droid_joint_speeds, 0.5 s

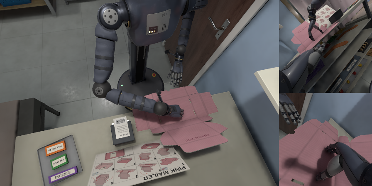R joints 46 28 -69 89 71 -53 -33, 485 -10 836, 1 2 -100, 17 98 3, 92, tips 15 -7 124, 21 100 125, 4 99 126, -12 101 122, -28 100 105. L joints -47 31 -19 115 37 0 -30, 231 146 746, 34 -22 -91, -77 48 -41, 28, tips 55 -104 74, 27 -140 101, 4 -153 102, -17 -145 97, -39 -120 89. Torso joints 759. Base. Camera 634 -320 1739, -35 17 -92, 36 93 4

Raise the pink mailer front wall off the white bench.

[0.00, 0.00, 0.00, 0.00, 0.00, 0.00, 0.00, 0.06, 0.000, 0.000, 0.000, 0.000, 0.000, 0.000, 0.000, 0.000, 0.000, 0.000, 0.000, 0.000, 0.000, 0.000, 0.000, 0.25, 0.00, -0.13, -0.18, 0.03, 0.12, 0.06, 0.71, 0.000, 0.000, 0.000, 0.000, 0.000, 0.000, 0.000, 0.000, 0.000, 0.000, 0.000, 0.000, -0.001, -0.002, -0.002, 0.000, 0.000, 0.000, 0.000]
